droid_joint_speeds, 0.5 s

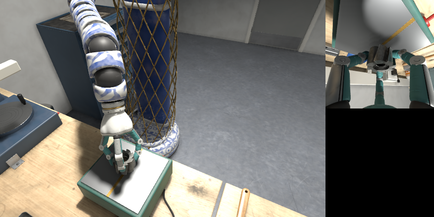R joints -27 25 -13 7 -13 -26 -48, 803 469 1037, 39 31 -87, -19 95 25, 51, tips 0 -33 146, 33 19 146, -27 15 145. Torso joints 653. Camera 1036 734 1528, -66 -36 -66, -46 89 -3

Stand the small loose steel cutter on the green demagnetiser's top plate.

[-0.05, 0.09, 0.06, -0.14, 0.15, 0.07, 0.04, 0.74, 0.000, 0.000, 0.000, 0.000, 0.000, 0.000, 0.000, 0.000, 0.000, 0.000]
